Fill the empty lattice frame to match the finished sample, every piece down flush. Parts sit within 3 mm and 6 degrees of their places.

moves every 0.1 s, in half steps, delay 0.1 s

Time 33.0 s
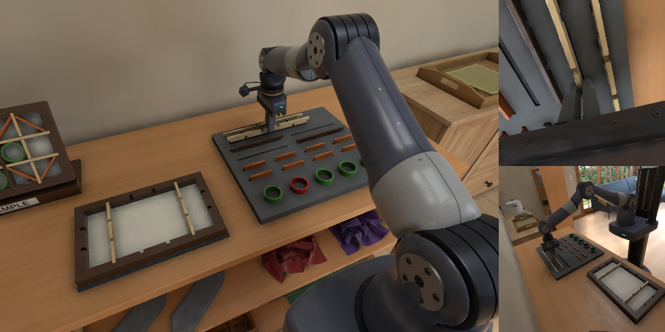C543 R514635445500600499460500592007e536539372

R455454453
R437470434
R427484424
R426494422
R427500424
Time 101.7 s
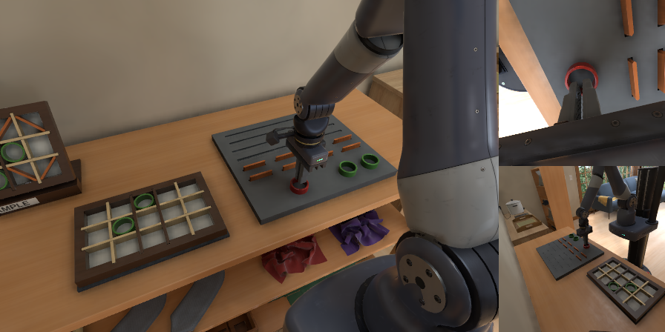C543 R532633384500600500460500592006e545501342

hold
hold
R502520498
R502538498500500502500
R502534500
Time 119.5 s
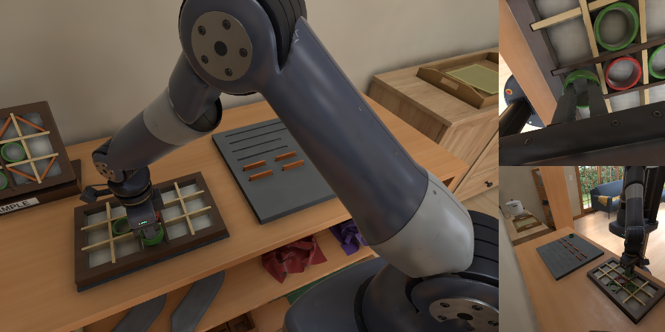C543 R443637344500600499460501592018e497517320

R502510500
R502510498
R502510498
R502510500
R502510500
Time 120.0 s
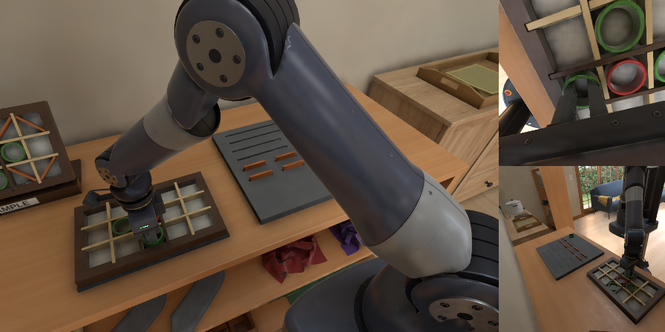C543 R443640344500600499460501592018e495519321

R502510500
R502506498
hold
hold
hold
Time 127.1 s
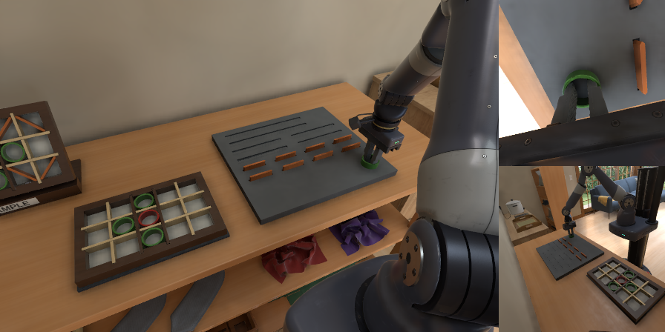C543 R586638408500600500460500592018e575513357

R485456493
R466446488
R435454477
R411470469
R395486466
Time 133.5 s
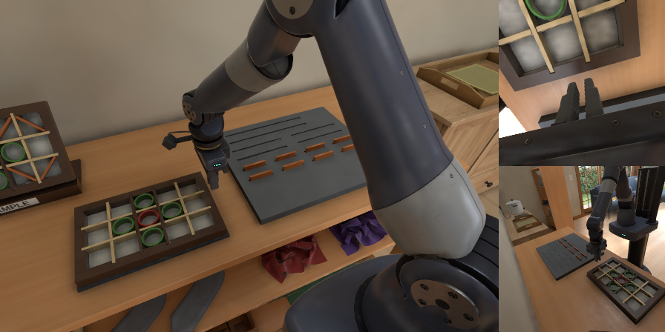C543 R481631381500600499460501592011e519509338

R597500553
R595502550
R581504543
R562508533
R541510519502500498500
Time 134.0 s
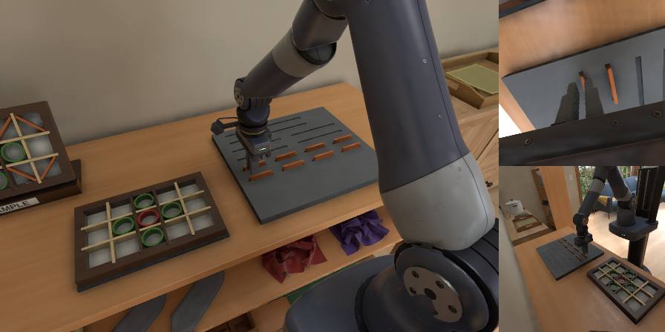C543 R502632392500600499460501592011e529508344

R523512509
R509508504
hold
hold
R500498498
R500500498500500500511
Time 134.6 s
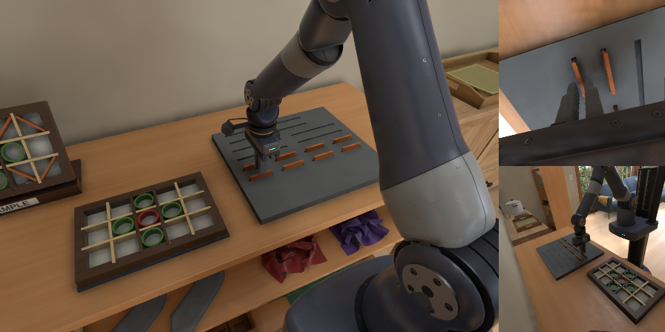C543 R506634395500600500460500592011e531509347

R503506497500500502500
R503516497
R503522497
R502522498
R502518498
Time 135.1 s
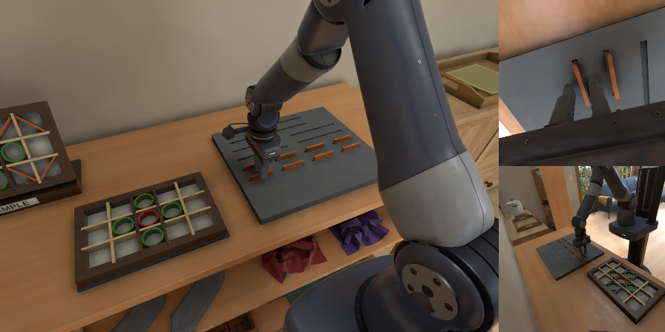C543 R506638394500600500460500592022e531511349

R502514500
hold
hold
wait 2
R500498498500500500478
hold
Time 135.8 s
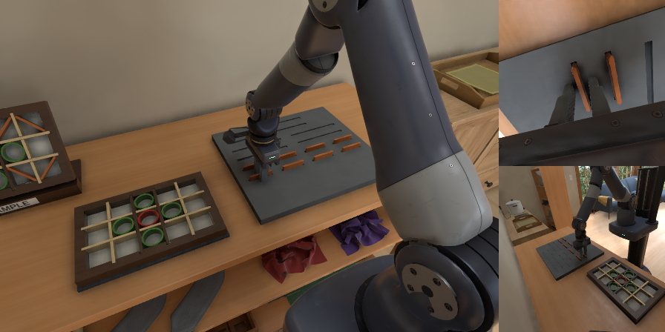C543 R506640394500600500460500592022e530513350

hold
hold
hold
R502500498
hold
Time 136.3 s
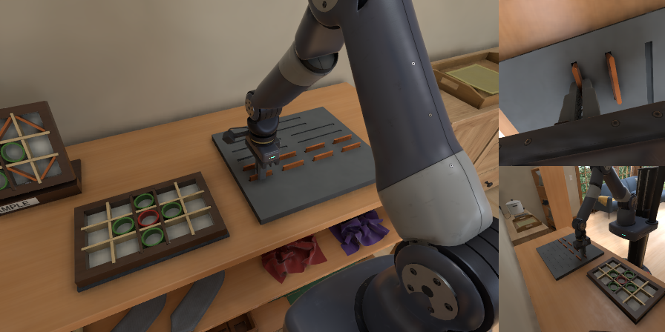C543 R506640394500600500460500592005e530513350

R502498498
R502486498
R498470498
R487454495
R468448489
R437456478500494500500
R411470467500488500500
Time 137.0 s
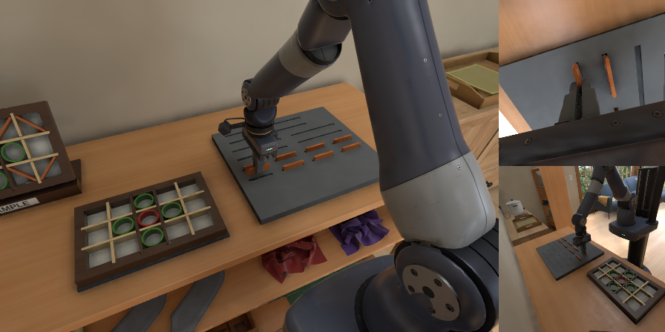C543 R503632393500600500460500592005e530508345

R398484462500482500500
R395494464500480500500
R395498464500478502500
R396500462500476502500
R395500464500476502500
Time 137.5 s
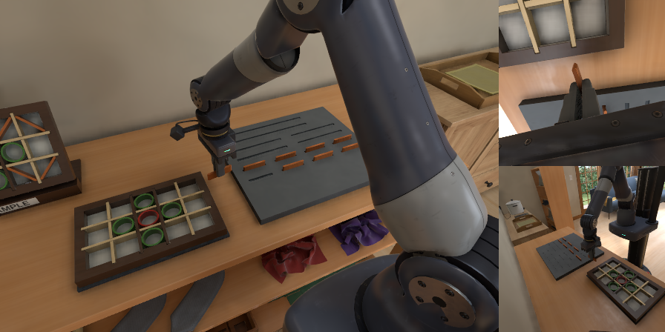C543 R473628383500600500444500583005e515512338

R397500464500478500500
R397498464500478500500
R398498462500478502500
R398498462500478502500
R399498465500478502500
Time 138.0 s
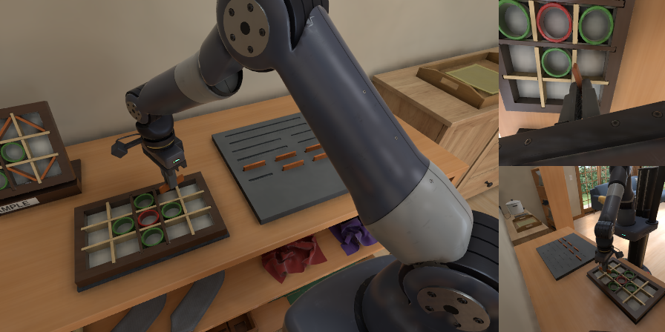C543 R447628374500600500429500570005e503519334

R397498464500478500500
R397498464500478500500
R398502462500476502500
R403506466500478502500
R420516472500478502500
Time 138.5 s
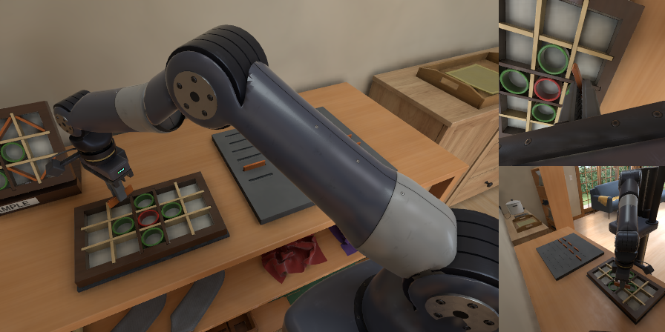C543 R416628363501600500414501552005e485540328

R443524481500478502500
R468524489500482502500
R487520495502488500500
R498510498502494500500
R502504498
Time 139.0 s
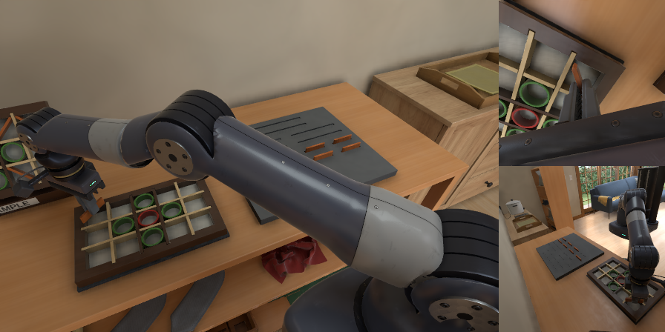C543 R405634359501600500407501538005e479553327

hold
hold
R502498500
hold
R502502498
R502506498
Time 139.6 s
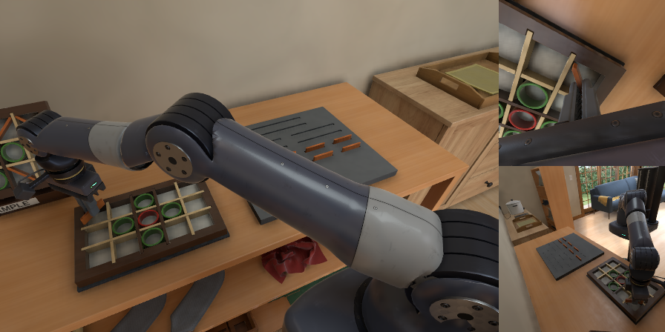C543 R404635359501600500407501537005e479554327

R502508498
R502508500
R502508498
R502508498
R502510498
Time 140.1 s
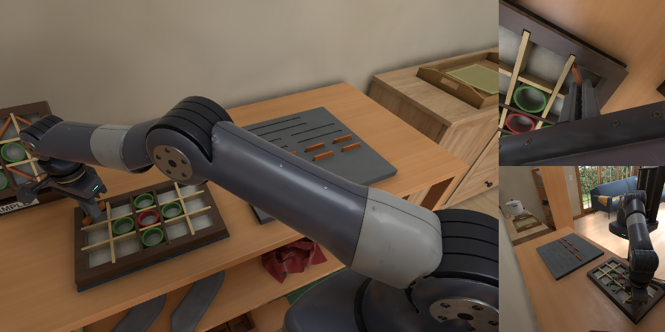C543 R404638359501600500407500537005e479555327

R502510500
R502510500
R504508499
R504508499
R502504500
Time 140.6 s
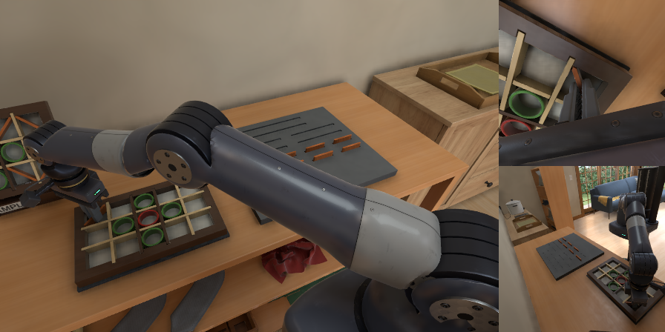C543 R405641359501600500407501537005e479557327

hold
hold
R502500498500500502517
hold
R502498498500500500500
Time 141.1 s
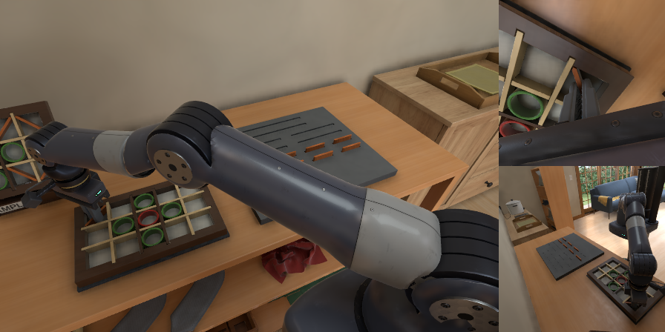C543 R405641359500600500407500537007e479556327

R502492498
R502470498
R506450501
R528452511500504500500
R554464523500510500500
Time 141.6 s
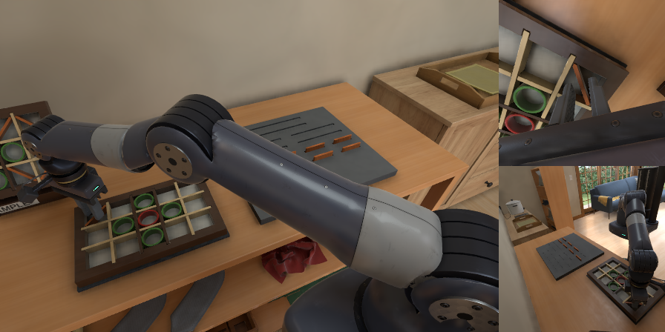C543 R405636360500600500407500537022e480553327

R576478534500516500500
R591488541500520500500
R599496543500520500500
R597498543500520500500
R597498543500520500500
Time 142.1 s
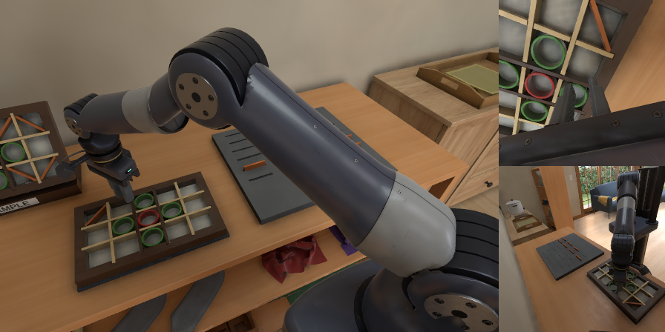C543 R425631369500600500414500550022e491533332

R597498543500520500500
R597498543500520498500
R595498542500520498500
R597498543500520500500
R599498543500520500500
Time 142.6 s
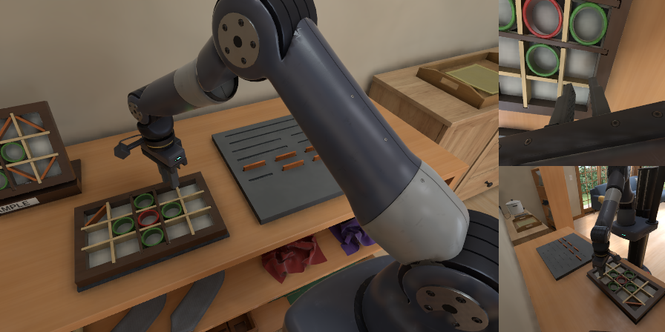C543 R453631382500600500426500567022e506520339

R599498543500520500500
R597498543502520500500
R597498543502520498500
R597498543500520498500
R595500542500522500500
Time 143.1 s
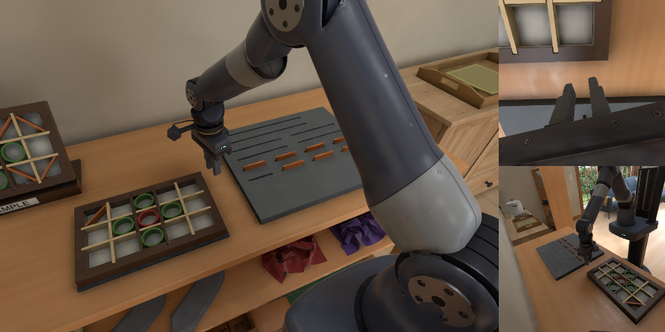C543 R480631394500600500440500580022e520514346

R593500542500522500500
R580504535500520500500
R564508527500518498500
R542512516500516498500
R523512507500512500500
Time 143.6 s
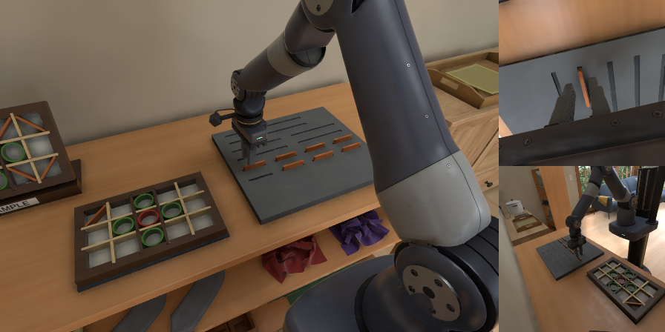C543 R499632403500600500455500589022e528514350

R510508502
hold
hold
hold
R500514500
R500530500
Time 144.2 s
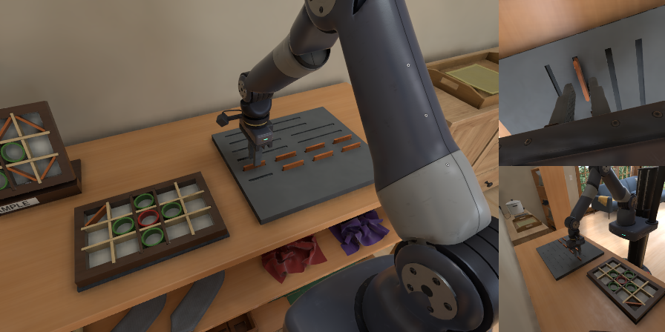C543 R502635405500600500460500592022e529515353

R500530498
R500518498
hold
hold
hold
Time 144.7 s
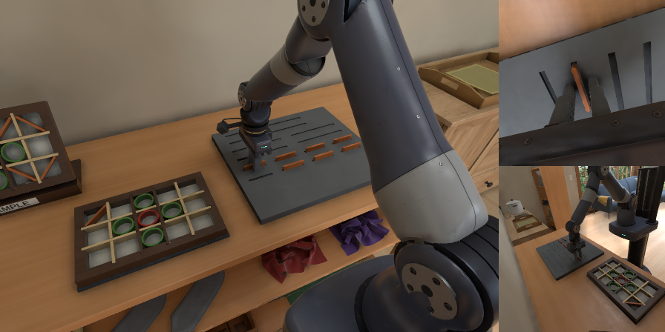C543 R502640405500600500460500592022e528518355

hold
hold
R504498499
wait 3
R500498498500502500478
hold
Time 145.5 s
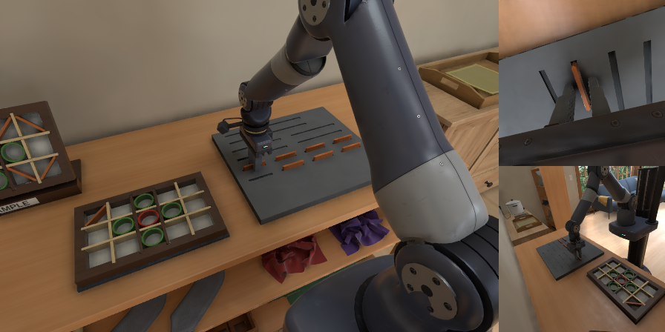C543 R502640405500600500460500592022e528518355

hold
hold
R502500498500498500500
hold
hold
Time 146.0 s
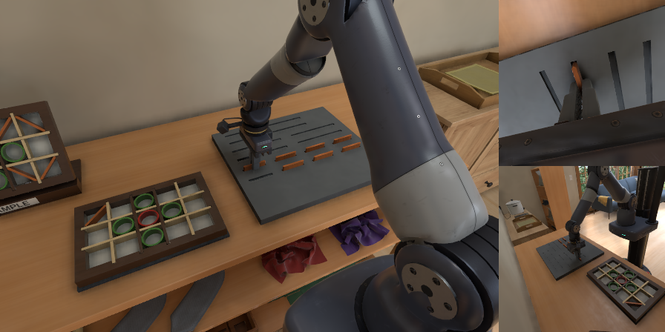C543 R502640404500600500460500592005e528518354

R502498498
R502486498
R498470498
R488454489
R474446478500502500500
R452454458500506500500
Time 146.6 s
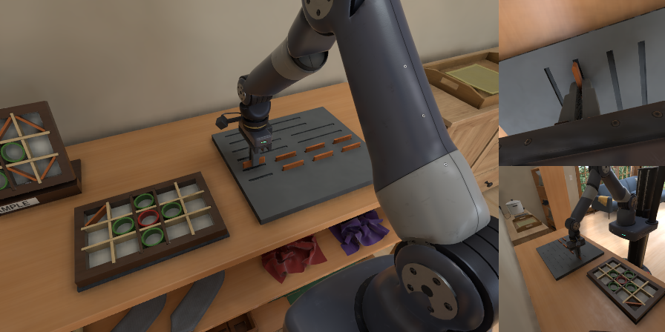C543 R500633403500600500460500592005e529513350

R433470442500510500500
R425486434500516500500
R421494433500520502500
R420498435500520502500
R421500433500520502500
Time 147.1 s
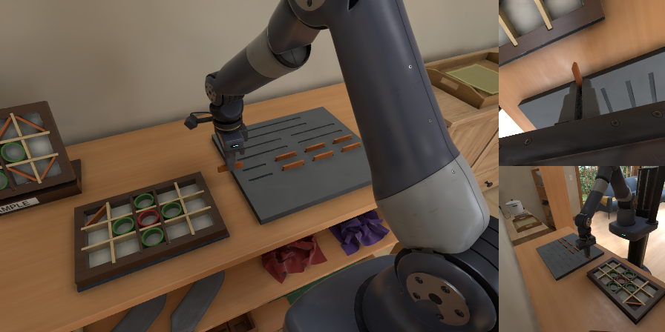C543 R484628389500600500471500596005e521510341

R423500433500520502500
R423498433500520502500
R423498433500520500500
R423498433498520500500
R423498433498520502500
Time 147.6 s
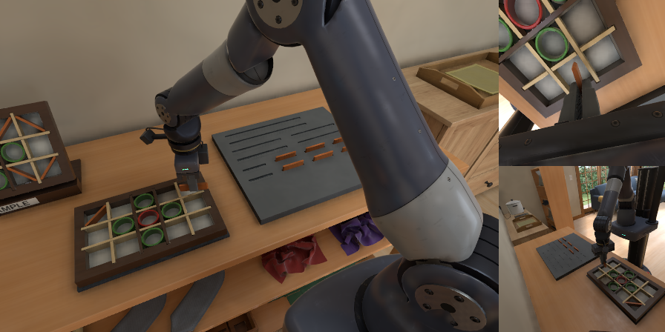C543 R462628371500600500490500599005e510511332

R422498435500520502500
R422498435500520500500
R423500433500520500500
R425498434500520502500
R425498434500522502500
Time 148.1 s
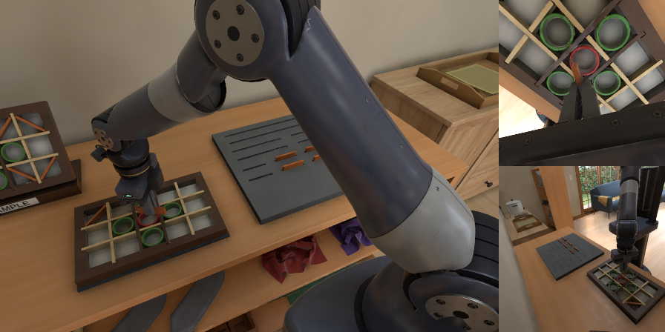C543 R440628353501600500509500600005e499516323

R423502433500522502500
R426508436500520502500
R438516447500520502500
R455524461498520500500
R476526478498516500500
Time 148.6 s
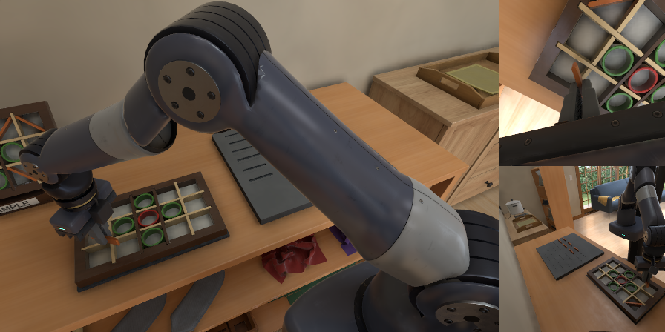C543 R420630336500600500529500596005e488525314

R490522491500510502500
R498510498
R502506498500502500500
hold
hold
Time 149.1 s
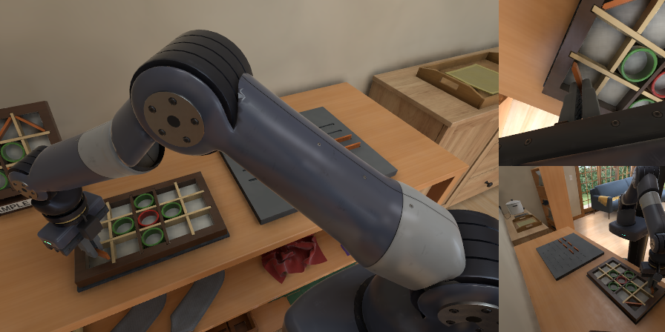C543 R416635333500600499537500593005e485530313

hold
hold
hold
R503498503
hold
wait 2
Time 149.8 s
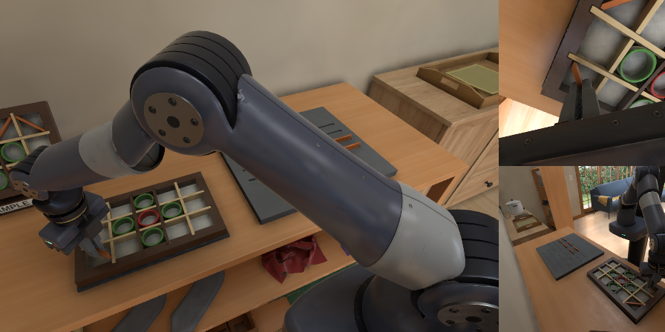C543 R416635333500600500537500593005e485530314

hold
R502502498
R502506498
R502510498
R502510498
R502510498
R502510500
